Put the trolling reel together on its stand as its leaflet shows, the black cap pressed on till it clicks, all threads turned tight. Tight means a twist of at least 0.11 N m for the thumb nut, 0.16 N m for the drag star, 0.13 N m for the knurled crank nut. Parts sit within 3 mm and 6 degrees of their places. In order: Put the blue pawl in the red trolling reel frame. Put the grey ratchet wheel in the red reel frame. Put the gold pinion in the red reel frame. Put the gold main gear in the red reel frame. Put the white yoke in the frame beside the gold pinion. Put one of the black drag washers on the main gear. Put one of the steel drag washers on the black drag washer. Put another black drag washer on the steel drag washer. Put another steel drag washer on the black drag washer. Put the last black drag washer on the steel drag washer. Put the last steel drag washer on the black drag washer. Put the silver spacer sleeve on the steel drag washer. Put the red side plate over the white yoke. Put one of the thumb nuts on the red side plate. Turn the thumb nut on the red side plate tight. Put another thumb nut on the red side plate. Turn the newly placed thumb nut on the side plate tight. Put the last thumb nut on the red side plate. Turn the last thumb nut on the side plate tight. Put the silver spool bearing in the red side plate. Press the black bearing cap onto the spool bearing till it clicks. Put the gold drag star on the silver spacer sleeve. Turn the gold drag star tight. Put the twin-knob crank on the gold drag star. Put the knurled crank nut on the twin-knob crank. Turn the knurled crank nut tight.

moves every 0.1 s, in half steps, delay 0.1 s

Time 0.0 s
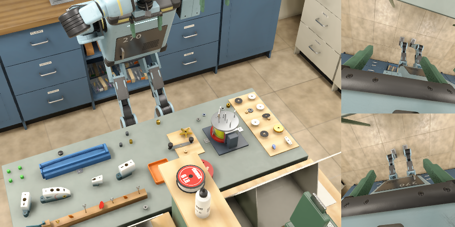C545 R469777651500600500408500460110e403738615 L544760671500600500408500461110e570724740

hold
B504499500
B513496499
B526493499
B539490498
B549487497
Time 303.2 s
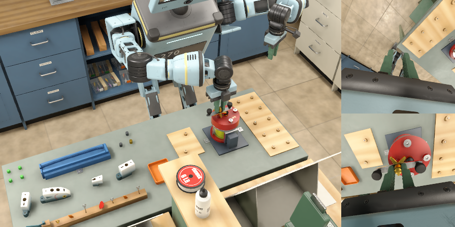C545 R543814568500600500598500520017e466763576 L605802637502600501435502424023e641770702

R498500501498614501500
R498500501498614501500e504480507
R498500501500614500500
R500500503500616500500
R500500503500612500500
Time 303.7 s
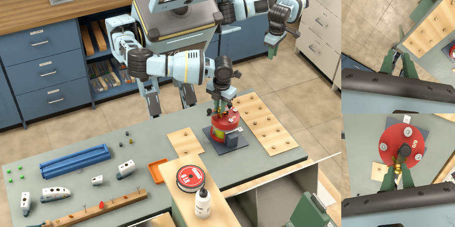C545 R543814568500600500562500422017e466758578 L605802637502600501435502424023e641770702

R500500503500574500500
R498500501500528500500
hold
hold
R500500500500450500510e503500500
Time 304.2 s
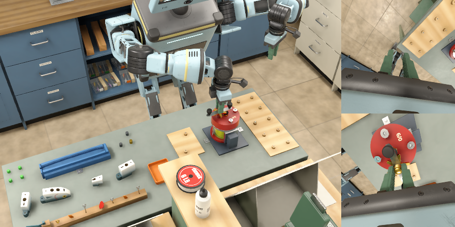C545 R543814568500600500522500402017e466757578 L605802637502600501435502424023e641770702

R500500500500402500506
R500500500500386500500
R500500500500384500500
R500500500500384500500
R500500500500386500500
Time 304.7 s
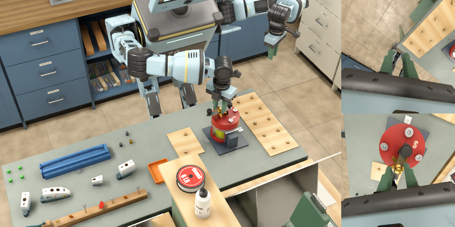C545 R543813568500600500591500459025e466761577 L605802637502600501435502424023e641770702

R502500499500386500500
R502500499500386500500
R500500500500386500500
R500500500500386500500
R500500500500384500500
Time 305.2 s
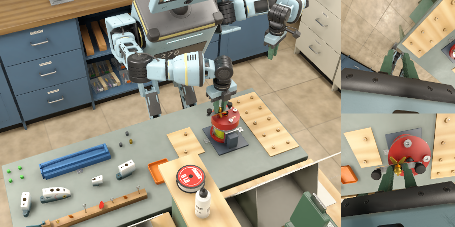C545 R543813568500600500579500562023e466765575 L605802637502600501435502424023e641770702

R500500500500384500500
R500500500500386500500
R500500500500386500500
R500500500500386500500e499506498
R500500500500384500500
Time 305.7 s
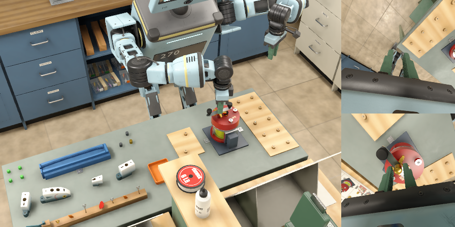C545 R543813568500600500480500598023e466769575 L605802637502600501435502424023e641770702

R500500500500384500500
R500500500500386500500
R500502500500386500500
R500500500500386500500
R500500500500386500500
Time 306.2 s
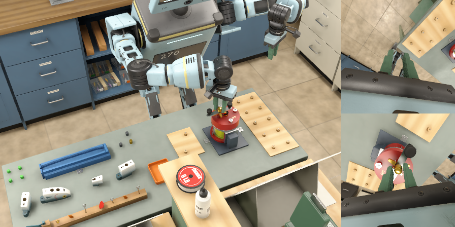C545 R543814568501600500404501526023e466772574 L605802637502600501435502424023e641770702

R500500500500386500500
R500500500498384501500
R500500500498384501500
R500500500500386500500e503500500
R500500500500402500477
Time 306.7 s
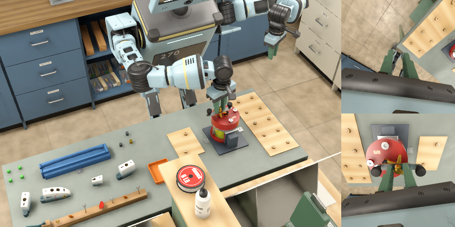C545 R543814568500600500433500426023e467773574 L605802637502600501435502424023e641770702

R500500500500482500500
R500502500501570502500
R500502500501608502500
R500502500500616500500
R500502500500616500500
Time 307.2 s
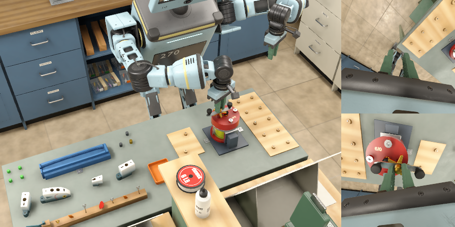C545 R543813568500600500415500448017e467773574 L605802637502600501435502424023e641770702

R500502500500614500500e498488501
R500502500500614500500
R500502500500614500500
R500502500500614500500
R500502500500614500500
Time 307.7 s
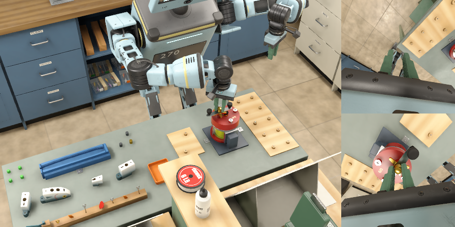C545 R543813568500600500415500553017e466770574 L605802637502600501435502424023e641770702

R500502500500614500500e497484503
R500502500500616500500
R502502499500616500500
R502504499500614500500
R502504499500614500500
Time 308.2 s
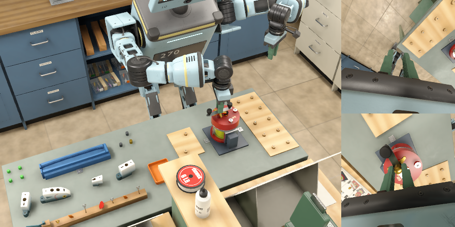C545 R543813568500600500498500600017e466767575 L605802637502600501435502424023e641770702

R502504499500616500500
R502504499500616500500
R500504500500614500500e501484504
R500504500500614500500
R500504500498614501500
